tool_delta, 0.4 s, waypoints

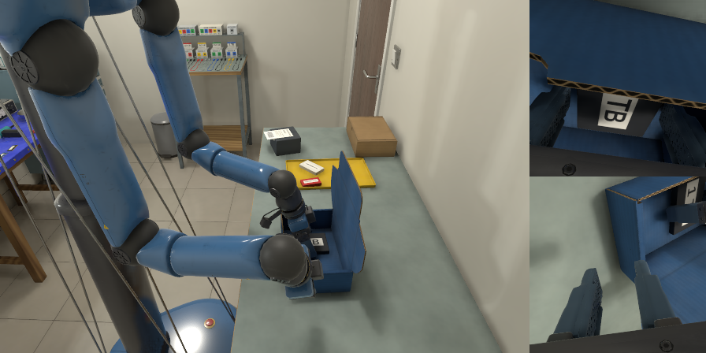R 73 610 505, 26 84 48, -5 -48 87, 34. L 105 722 741, 34 94 1, -3 0 100, 87. Base. Camera 745, -2 55 83, 100 3 0

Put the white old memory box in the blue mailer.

R500500500 L492500478 B500500500
